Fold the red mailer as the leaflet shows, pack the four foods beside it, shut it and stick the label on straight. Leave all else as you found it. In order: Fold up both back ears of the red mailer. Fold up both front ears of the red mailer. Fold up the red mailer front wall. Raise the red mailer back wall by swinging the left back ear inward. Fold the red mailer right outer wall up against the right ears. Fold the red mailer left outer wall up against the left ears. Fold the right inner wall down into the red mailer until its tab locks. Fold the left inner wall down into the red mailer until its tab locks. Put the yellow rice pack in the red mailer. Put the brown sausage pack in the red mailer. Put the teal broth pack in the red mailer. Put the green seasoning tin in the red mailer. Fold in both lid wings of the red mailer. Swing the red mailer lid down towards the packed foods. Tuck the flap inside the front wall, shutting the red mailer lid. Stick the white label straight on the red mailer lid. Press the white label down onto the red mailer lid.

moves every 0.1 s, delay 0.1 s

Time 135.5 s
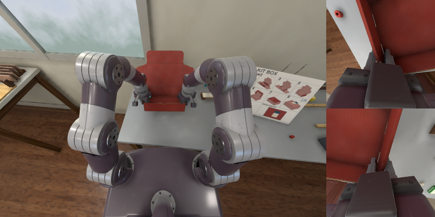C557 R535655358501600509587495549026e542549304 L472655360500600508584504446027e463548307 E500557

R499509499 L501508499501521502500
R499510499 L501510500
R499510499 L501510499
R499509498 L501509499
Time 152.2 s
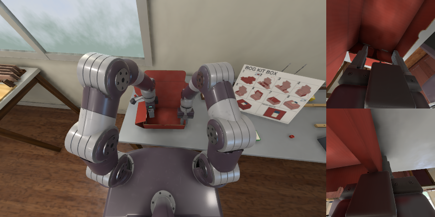C557 R535674329500593464600500499013e540560316 L482654345500600499511499401072e468545302 E500557

L478504500
L486504499
L495506499500500500495
L499507500
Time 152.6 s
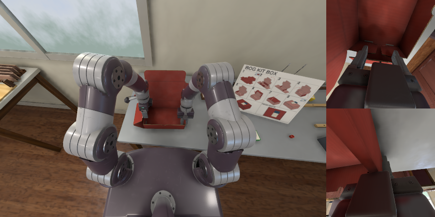C557 R535674329500593464600500499013e541561316 L475657346500600500498500400072e465546304 E500557

L500508499500500501493
L500510499
L500510499499499500500
hold
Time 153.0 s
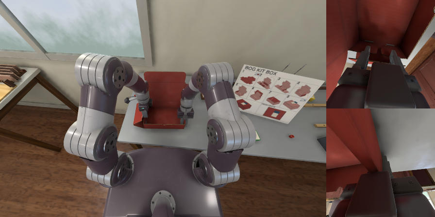C557 R535674329500593464600500499013e540561317 L474658346499600500498500400059e465547305 E500557

hold
R500507495 L500510498499500499494
L500511498
hold
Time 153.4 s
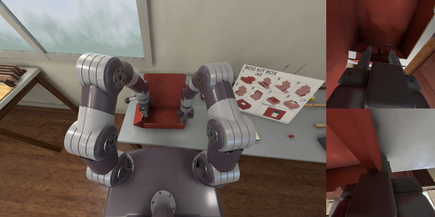C557 R535674329499593464600500499013e540561317 L474659347499600500498500400052e465547305 E500557

L500510498
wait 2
R500510494494500500500
R500513492492500500500
R500517491489500500500
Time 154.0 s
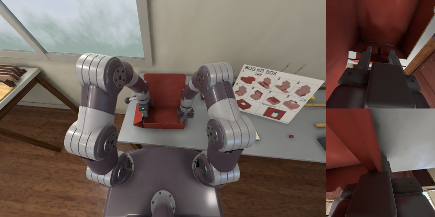C557 R535674330500593463600500499014e540561317 L474659347499600500498500400052e465547306 E500557

R500520490486500500500
R500520490
R500501503500500500500 L500501503499500500500
hold
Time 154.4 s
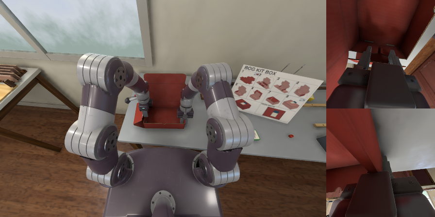C557 R535675330500593463600500499014e540561318 L474659347499600500498500400052e465547306 E500557

hold
hold
hold
R500500498497500500514
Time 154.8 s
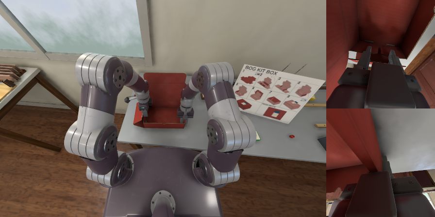C557 R535674330500594465600500499013e540561316 L474658347499600500498500400053e464547305 E500557

hold
hold
hold
hold
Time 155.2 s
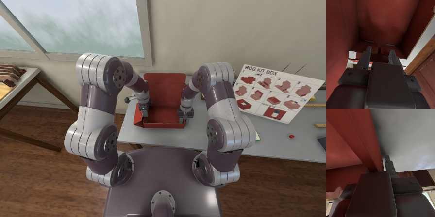C557 R535674330500593464600500499028e540561316 L474658347499600500498500400053e465547305 E500557

hold
L500501499500500500500
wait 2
R500499499 L501503499
R500495499 L500505499
R500492499 L500506499
R500491500 L500508499
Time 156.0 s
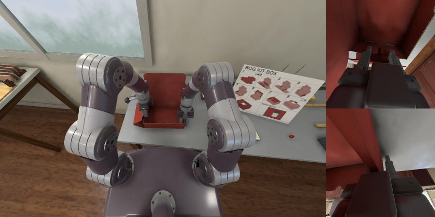C557 R535673330500593463600500499028e540560316 L474659347499600500498500400052e464547305 E500557

hold
R499498500
hold
hold
hold
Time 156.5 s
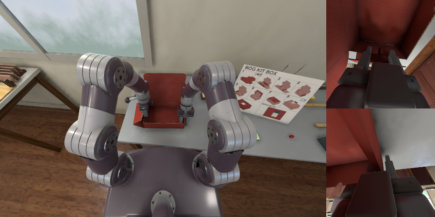C557 R535671330500593463600500499028e540559316 L474659347498600501498501400052e465547305 E500557

hold
R500500501
R501501502
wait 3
R499480516513500500500
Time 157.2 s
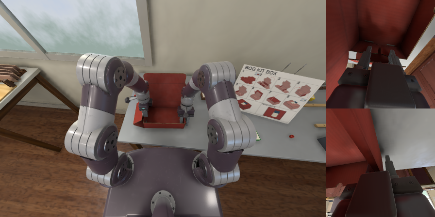C557 R535672330500593463600500499028e541560316 L474659347498600501498501400052e465547305 E500557

R499461532526498500500
R498457537532490500500
R498465535529481501500
R499481523518471500500
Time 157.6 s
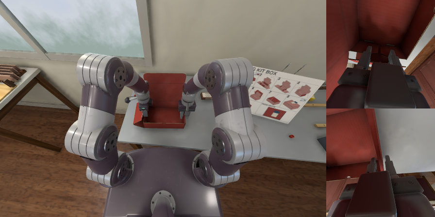C557 R535658343501600498600500509028e542546299 L474659348498600501498501400052e465547306 E500557

R500495509507465498472
R500503502501463497500
R500504501499465497500
R500507500499478498500
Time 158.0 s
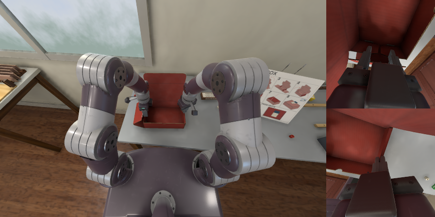C557 R535655346500600509583495555000e542545298 L474659347498600501498501400052e465547305 E500557

R499509500500492500500
R499510500
R500512500
R500515500
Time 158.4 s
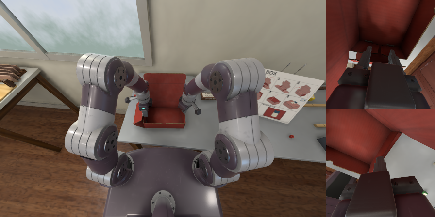C557 R534657347500600509575494566000e542546300 L474659348499600501498501400052e465547306 E500557

R500518500
R501519500
R501518500
R501514500
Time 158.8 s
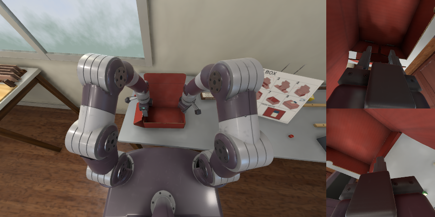C557 R535657348500600509575494566000e542546301 L474659348499600501498501400052e465548307 E500557

R501510500
R500509500
R500509500
hold
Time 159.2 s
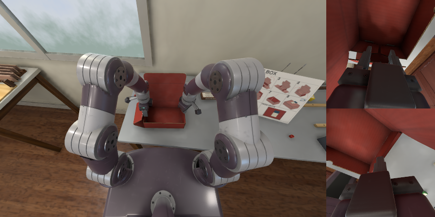C557 R535657347500600508575494566000e542546300 L474659348499600501498501400052e465547306 E500557

hold
L504498499
L507487498499497499500
L503473497500486498500
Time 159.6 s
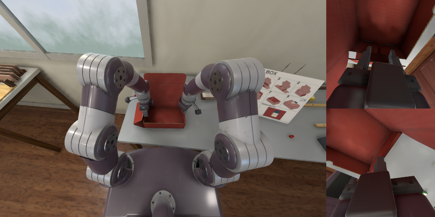C557 R535657346500600508575495566000e542546299 L475656347499600500499500400053e465546304 E500557

L495466495500474499500
L484474492500465500500
L476486489499460500460
L471497488498458499460
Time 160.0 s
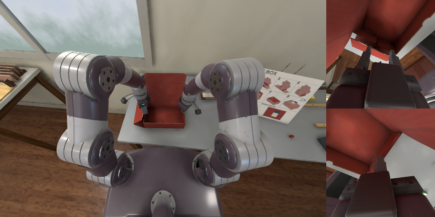C557 R535657347500600508575494566000e542546300 L471646344500600501537501407053e462541297 E500557

L470503488498458498460
L471508489496459495481
L472513490495459491500
L473517491494460488500
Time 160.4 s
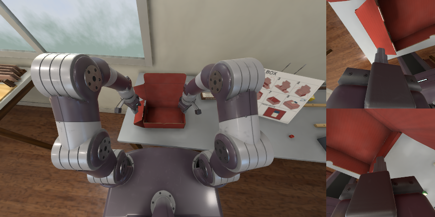C557 R535657347500600508575494566000e542546300 L457649339510600498587491452000e453540295 E500557

L475521492494463486500
L483530494494470482500
L491537496495479481500
L499534499497489484500
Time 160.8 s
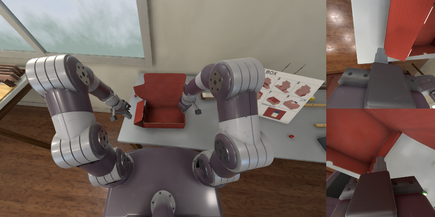C557 R535657347500600508575494566000e542546300 L449661336536593499593464495000e440548303 E500557

L503526500499496488500
L504514500
hold
hold
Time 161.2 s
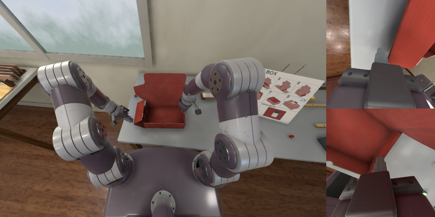C557 R535657347500600508575494566000e542546299 L450668336546589499589454499000e435555308 E500557

hold
L505496502500501500500
L510492503
L513488503
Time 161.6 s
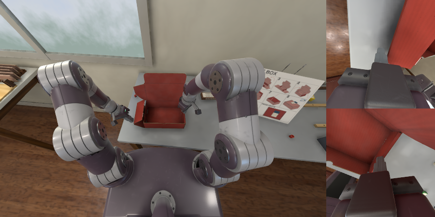C557 R535657347500600508575494566000e542546300 L451667336545589499589455498000e436554308 E500557

L513487501
L512488501500500498500
L511491500500500495534
L513494501500500494500
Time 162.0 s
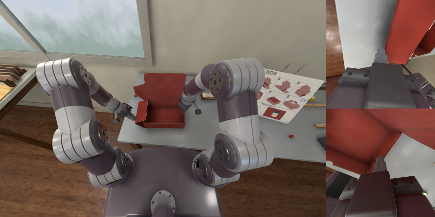C557 R535657347500600508575494566000e542546300 L457662336548588499588452498003e440551306 E500557

L516497500500500494540
L523497500500501498529
L529496500500500502515
L530495500500500505500
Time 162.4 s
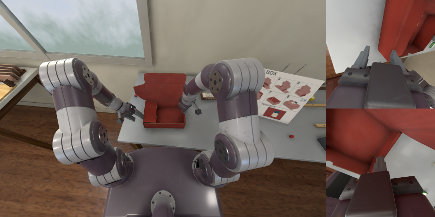C557 R535657347501600508575494566000e543546300 L466660336550586500586450498057e444550305 E500557

L530496499500500506497
L526496500500500507500
L520495500500500506500
L511497500
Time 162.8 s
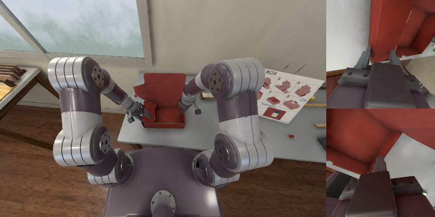C557 R535657347500600508575494566000e542546300 L476658336542591500591458498054e453546302 E500557

L504498501500500501500
hold
hold
L498505501498501503500
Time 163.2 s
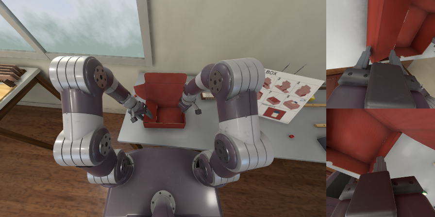C557 R535657347501600508575494566000e542546300 L477658336540592500592460498055e454546301 E500557

L496511501496502507500
L497513501494503508500
L499513500494503507500
L499513498493503506500
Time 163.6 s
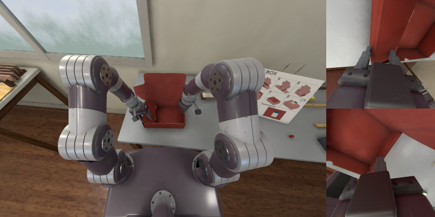C557 R535657347500600508575494566000e542546300 L476662336532595493595468498054e456547305 E500557

L499513498492502506493
L498514498491502508500
L496514497491502510485
L495512497490502512500
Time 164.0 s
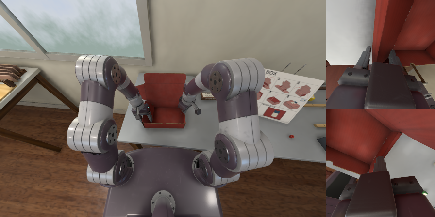C557 R535657347500600508575494566000e542546299 L475668334519596479598480498054e460553313 E500557

L494510497490502513476
L493511498492501514500
L493511499493500513491
L495506500494500507500
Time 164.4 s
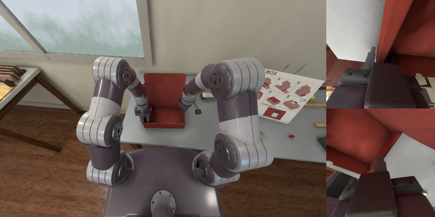C557 R535657347500600508575494566000e542546299 L472673333500594466600499498022e465559319 E500557

L498500500496501500478
L501498500498500497500
L502498500
L502497500498500499500
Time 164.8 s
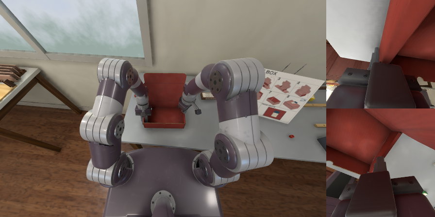C557 R535657347500600508575494566000e542546299 L472673333500593464600499498012e466560320 E500557

hold
L503499500499500499500
L503501500499500499510
L503504500
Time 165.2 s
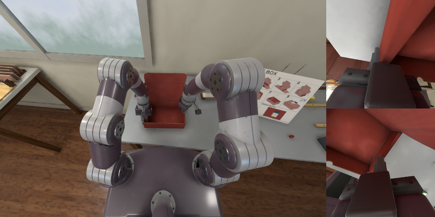C557 R535657347501600508575494566000e543546299 L472673333499593464600500498018e466560320 E500557

L502506500
hold
L500504499
L500504499498501500490
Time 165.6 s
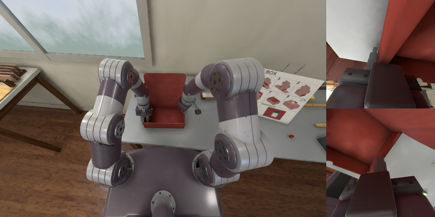C557 R535657347500600508575494566000e542546300 L472674334500593464600499498022e466560321 E500557

hold
L500503499498500500500
hold
L502503499
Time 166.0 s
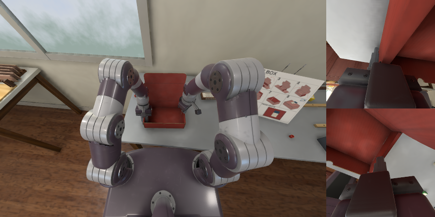C557 R535657347500600508575494566000e542546300 L472674334499593465600500497014e466560321 E500557

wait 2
L501507498495500500500
L501510496492500500500
L501513495490500500500
L501516495489499501500
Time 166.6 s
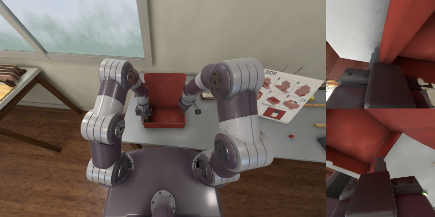C557 R535657347500600509575494566000e542546301 L472674334499593462600500497014e466562323 E500557

L501516495490499500497
L501515496491500500500
L501511498495500500500
L501506499499499500500
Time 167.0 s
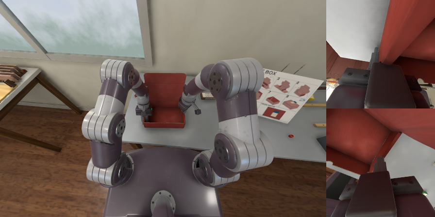C557 R535657348500600510575494566000e542546301 L472674334499592461600500497014e466562324 E500557

L501505499499499500500
hold
L501504498
hold
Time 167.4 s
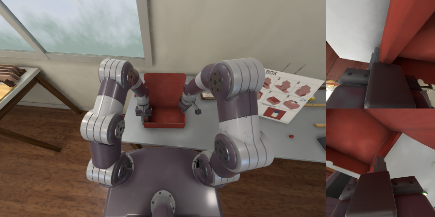C557 R535657347500600509575494566000e542546300 L472674334499593464600500498014e466561321 E500557

L501504498497500500514
hold
hold
hold
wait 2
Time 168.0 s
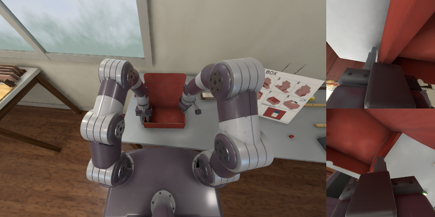C557 R535657347500600508575494566000e542546300 L472674334499593464600500498028e466561321 E500557

L500503498
L500495499
L500488499498500500500
L501489500
hold
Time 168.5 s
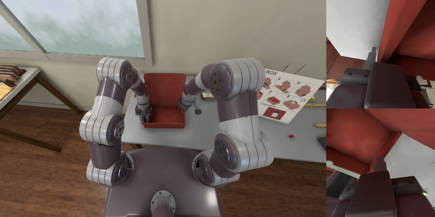C557 R535657347500600508575494566000e542546299 L472671333499593463600500498028e465559319 E500557

hold
hold
hold
L500481515514500500500
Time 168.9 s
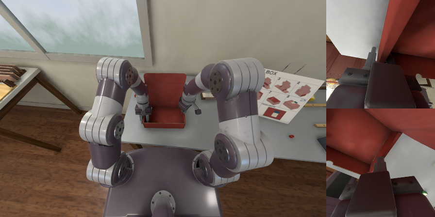C557 R535657347500600508575494566000e542546299 L472671333499593462600500498028e465559320 E500557

L501462530528502499500
L502458535533510498500
L502467533529520498500
L501483522518529499500
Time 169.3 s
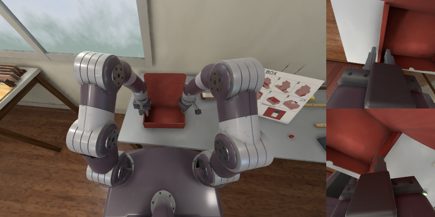C557 R535657347500600508575494566000e542546300 L472655346500600503599500483028e463544303 E500557

L501497509507535502472
L500503502501537503500
L501504501500535503500
L500507501500522502500
